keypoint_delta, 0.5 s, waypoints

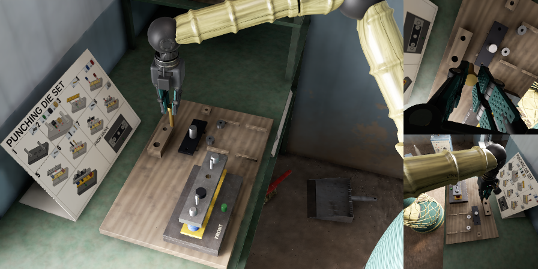R -98 867 950, -1 100 1, 98 1 -19, 18. Camera 1080, -1 72 69, 100 1 0

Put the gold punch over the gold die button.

R587456332510500497492500500
